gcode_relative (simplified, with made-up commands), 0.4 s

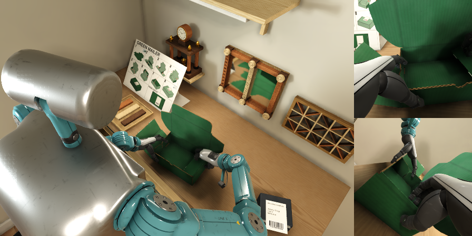R 462 -95 62, 13 34 -93, -1 94 34, 37, tips 16 22 124, 21 74 125, 4 74 125. L 372 86 45, 11 -56 -82, -95 -31 8, 93, tips 10 -24 127, 24 -130 107, 3 -135 105. Base. Camera -79 -398 1000, 53 44 -73, 64 -77 0

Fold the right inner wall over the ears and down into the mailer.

T1 G91 G1 X3.5 Y-3.2 Z-11.5 A-9.3 B0.1 C3.0 S25.8
T1 M100 (thumb) -0.8 2.0 -1.0
T1 M100 (index) 0.0 -2.6 -1.0
T1 M100 (middle) 0.0 -2.6 -1.0
T2 G91 G1 X0.0 Y0.0 Z0.0 A0.0 B0.0 C0.0 S78.5
